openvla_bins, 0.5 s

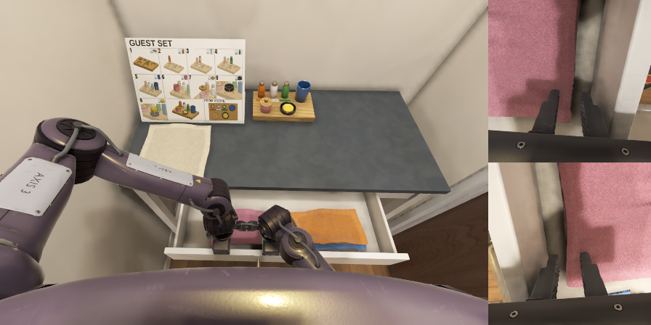R 77 260 733, 0 54 84, 2 -84 54, 24. L -63 257 734, 0 54 84, -3 84 -54, 24. Base. Head 0 57. Camera 1487, 0 -54 -84

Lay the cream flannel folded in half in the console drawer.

128 101 94 128 128 128 56 128 102 94 128 128 128 56 128 128 128 128 128
